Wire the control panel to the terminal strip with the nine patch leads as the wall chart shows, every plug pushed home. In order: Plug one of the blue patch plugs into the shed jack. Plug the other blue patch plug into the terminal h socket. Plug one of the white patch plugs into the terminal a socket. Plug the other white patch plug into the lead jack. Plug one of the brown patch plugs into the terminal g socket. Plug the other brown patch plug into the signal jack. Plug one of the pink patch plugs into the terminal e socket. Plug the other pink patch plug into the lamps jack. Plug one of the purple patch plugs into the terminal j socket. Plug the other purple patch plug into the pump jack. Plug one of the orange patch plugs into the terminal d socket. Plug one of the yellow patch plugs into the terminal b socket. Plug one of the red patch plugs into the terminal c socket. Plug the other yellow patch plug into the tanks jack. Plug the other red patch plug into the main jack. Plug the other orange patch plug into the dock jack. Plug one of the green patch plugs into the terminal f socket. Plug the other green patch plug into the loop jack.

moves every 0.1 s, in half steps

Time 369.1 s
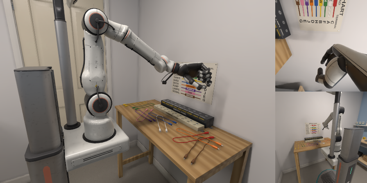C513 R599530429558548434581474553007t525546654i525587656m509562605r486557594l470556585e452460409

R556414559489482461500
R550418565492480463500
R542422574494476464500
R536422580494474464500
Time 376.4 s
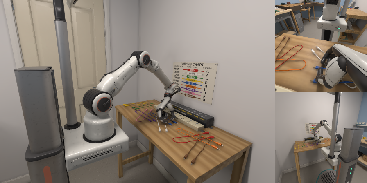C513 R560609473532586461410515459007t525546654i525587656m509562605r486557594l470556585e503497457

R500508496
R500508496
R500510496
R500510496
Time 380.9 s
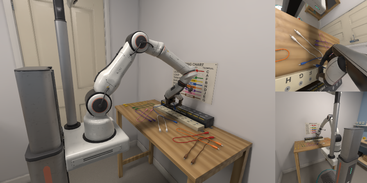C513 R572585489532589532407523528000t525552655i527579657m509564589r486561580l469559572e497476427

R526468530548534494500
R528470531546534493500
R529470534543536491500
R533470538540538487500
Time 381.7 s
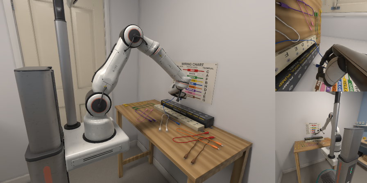C513 R591571510569556547442503581000t525552655i527579657m509564589r486561580l469559572e490471424

R557500565514526488500
R548516548508514491500
R531524526
R518528513504500498500
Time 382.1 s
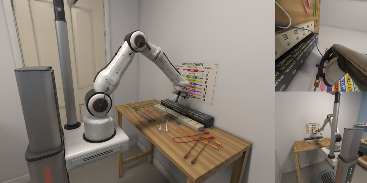C513 R603573520577549541452501588000t525552655i527579657m509564589r486561580l469559572e496476430

R507520504
Ri500493496
Rt500507497i500494497m500501500
Rt500504498i501497498
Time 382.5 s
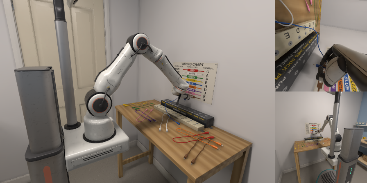C513 R604576521577548542452500588000t525552655i526579657m509564589r486561580l469559572e498478431

Ri501497498m500500501
Rm500499502r500500501l501500501
hold
R499504497
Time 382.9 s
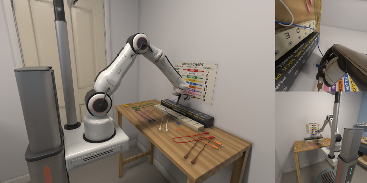C513 R604576521577548542452500588000t525552655i526579656m509563590r486561581l469559573e498478431

R498516496
R498528496
R498532499
R498526499
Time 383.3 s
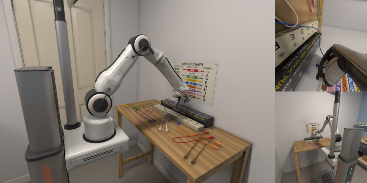C513 R603581521577548542452500588000t525552655i526579656m509563591r486561581l469559573e501480432

R498518499
R499512497
R499504497
hold
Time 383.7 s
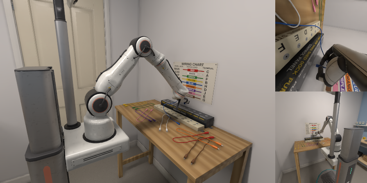C513 R604584521577548542452500588000t525552655i526579656m509563591r486561581l469559573e502481433

hold
hold
hold
R498496499
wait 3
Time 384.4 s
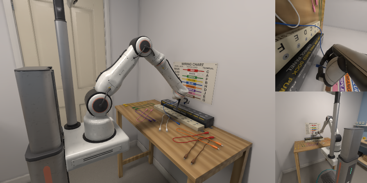C513 R603584521577548542452500588000t525552655i526579656m509563591r486561581l469559573e502481433

R498504496
R499512497500502500500
R499512497
R498508499
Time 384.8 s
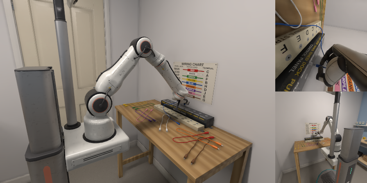C513 R603586521577548541453500588000t525552655i526579656m509563591r486561581l469559573e503482433

R497506498
R498506499
R499506497
R499506497
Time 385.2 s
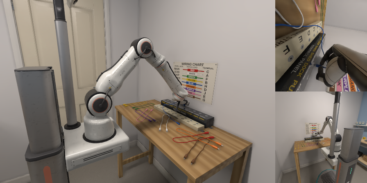C513 R603588521577548541453500588000t525552655i526579656m509563591r486561581l469559573e503483433

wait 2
Rl501499501
hold
Rt501506497i501494497
R498502496502500501500t501511495i501489495m500500501r500499501
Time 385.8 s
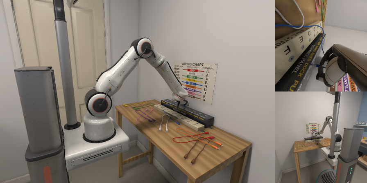C513 R603589521577548541453500588000t525552654i526579656m509563591r486561581l469558574e504483434

R499504495503500502500t502517491i503484491
R499506495505500503500t503521489i504480488m500501500r500500499
R500510496t503522488i504479487m500501499l500501499
R500512496502500501500m500500498r499501498
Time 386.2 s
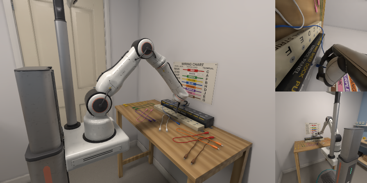C513 R603589520576548543453497588000t524553654i527580657m509564591r486560581l469559574e505484433

R500512496l500501499
R499512495m500500499
R496514495
R497516493
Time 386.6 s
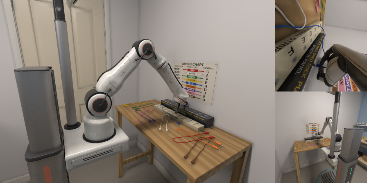C513 R603591520576548543453496588000t523554654i527580657m509564589r485561580l469560573e506484433

R499520495
R500522496
R499522495
hold
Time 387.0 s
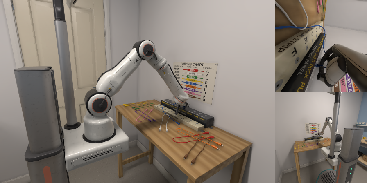C513 R603592520576548543453496588000t522554654i527580657m509564589r485561580l469560573e506485434

hold
R498506496t505519490i503480488m500500501l501499500
R498500496500500500500t504511495i501488493m500498507r500499502l501499502
R498498496t503498499i499501498m500497511r501497509l501498506
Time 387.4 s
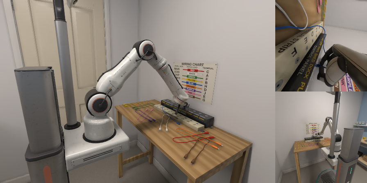C513 R603592520576548543453496588000t521554654i526580657m509562594r485560582l469559574e506485434

Rt503494500i499505499m500500509r501497512l501498507
Rt503494501i500506500m500500505r500498509
R500496500i499504500m500500503r500499504
Rt500499500i500501500m499500503r500500502l500500502
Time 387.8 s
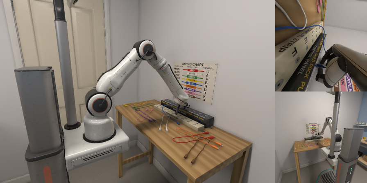C513 R603592520576548543453496588004t525548655i525586656m509561602r486557592l470557580e506485434

R498498499m499500503l500500502
R495496497m500500503l500500502
R490494494l500500502
R485492491
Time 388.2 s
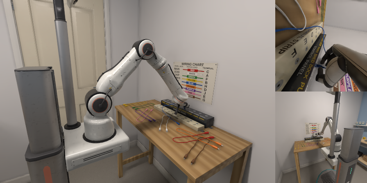C513 R602592519576548543453496588004t525548654i526586656m509561605r486557594l469557583e506484433

R481490489t500502500i500498500l501499502
R476484486t500504500i500495500
R472478481
R469476465498500503500t499503500i500495500
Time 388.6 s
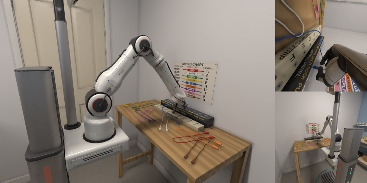C513 R597588516576548543453496588000t525552654i526582657m509561605r486557594l470556585e502480431

R466480447496500511500t500503500i501495500
R468492425492500521500i501495500
R472506411488498528500t500503500i501495500
R476518408482496534500t500503501i500496500
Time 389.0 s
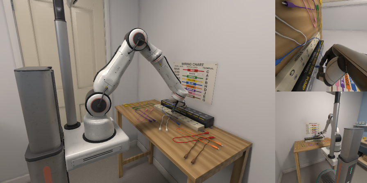C513 R589588499567562540452495588000t524555654i527576657m509561605r486557594l470556585e496474424

R478526412477496535500t500504501
R477534414474498536500t500504500
R478542419473500533500t500502498i500496498
R484552437477502526500m500501497r500501497l500500497
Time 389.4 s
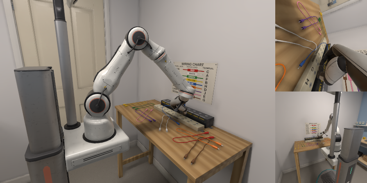C513 R584597481550582529452499588000t524557655i526575657m509561605r486557594l470556584e496474419

R490556462484502519500i501496498m500500496r500500496l500500496
R494552483491502511500m500500495r500500496
R497542493m500500496r499500496l500501497
R497536498m500501496r499501497l500501497
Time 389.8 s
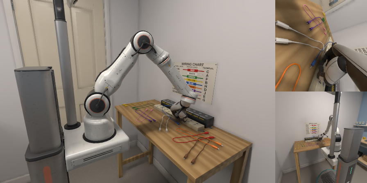C513 R583608478544586524453500588000t524556654i527574657m509562599r486557588l469557580e502478419

R498530499i500498499r500501497
R498522499l501500499
R498514499r500501499
R497508498
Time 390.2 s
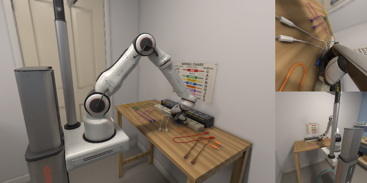C513 R583613478544586524453500588000t524556654i527573656m509563597r486558586l470557578e505480420

R493502496i500499499
R486500492
R479500488
R474500485
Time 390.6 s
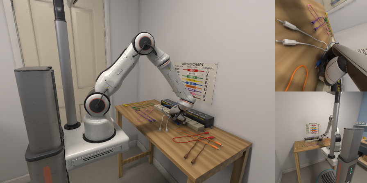C513 R580613476544586524453500588000t524556654i527574656m509563597r486558586l470557578e504479419

R468500483t500501499
R466500482
R467500480
R467500480t501509496i502491495
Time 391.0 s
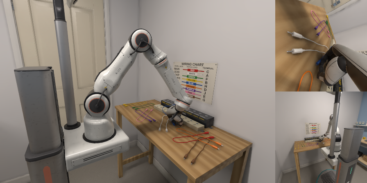C513 R573613472545586524453500588000t524556654i527574656m509563597r486558586l470557578e500476418

R468500483t503517491i504484490m500500499r500500499l500500499
R480498490t503521489i504480487m500500496r500501497l500501497
R493494496m500500496r500501496
R504482500m500500496r499501496l501501497
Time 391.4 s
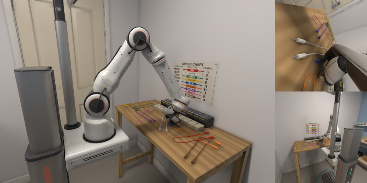C513 R570613471544586524453500588000t524558653i527572656m510563593r486559583l469558575e498474416

R510470503i504481488m500500497l500501498
R507462504t503512493i502489492m500500501r500500501l501500501
R499464502t501499499i499503498m500497506r500498506l502497504
R498476499t500488502i498514501m499499513r501496508l500499506
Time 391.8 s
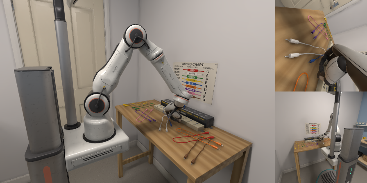C513 R571605471544586524453500588000t524557652i527575655m510561596r486558586l470556577e494472416

Rt500486503i498515502m499499510r500499509l500499505
Rt500490502i498511502m500500503r500500506l500499503
R498498499m500501503l500500502
R497498501497498501500m500501502r499500502l500500502
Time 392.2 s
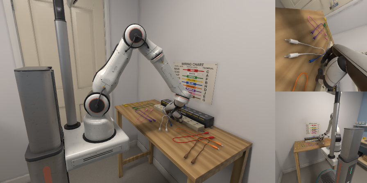C513 R571605471544587524453500588008t524545655i525589657m509561604r486557593l469556582e493472416

R495496504490492505500l501500503
R495492509482484510500r500500501l501500502
R495490509478480513500l501500502
R493492508477480514500
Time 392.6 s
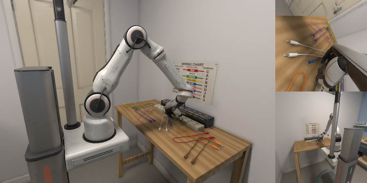C513 R570604472535592517442507581008t524545655i525589657m509561605r486557594l470556584e495473418

R493494508477480514500
R495494509476480513500t500501500
R495494509476480513500
R493496508477480514500
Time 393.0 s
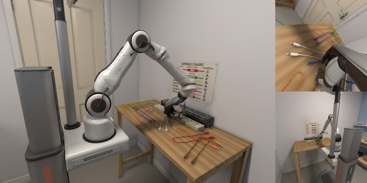C513 R568603474524597504429514569008t524546655i525589657m509561605r486557594l470556585e499476424

R493498508477480514500
R493498508477482512500
R492498509477482512500
R490500508476480513500
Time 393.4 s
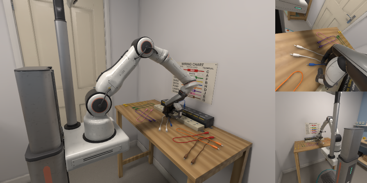C513 R567603475515598490419518555008t524546655i525589657m509561605r486557594l470556585e504482431

R493504508476480513500
R493504508478480513500
R493504508478480513500
R493506508476480513500
